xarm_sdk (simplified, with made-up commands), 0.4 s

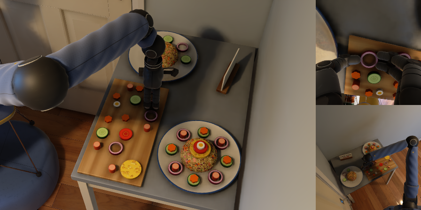R 581 -538 14, 0 -1 -100, -65 -76 1, 39, tips 0 -31 158, 15 30 159, -15 30 159. Base. Camera 54 -1270 1181, 36 48 -80, 81 -58 2
arm.set_servo_cartesian([581.1, -538.1, 13.8, 179.6, -0.3, -40.3])
arm.set_gripper_position(215)
arm.move_thumb(0.0, -30.9, 158.1)
arm.move_index(15.2, 29.8, 159.4)
arm.move_middle(-15.2, 30.4, 159.3)
base.move(0.0, 0.0, 0.0)

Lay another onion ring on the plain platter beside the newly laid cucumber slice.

arm.set_servo_cartesian([591.9, -521.3, 39.0, 179.7, -0.1, -43.6])
arm.set_gripper_position(193)
arm.move_thumb(0.0, -28.5, 157.6)
arm.move_index(15.2, 28.3, 159.1)
arm.move_middle(-15.2, 28.8, 159.0)
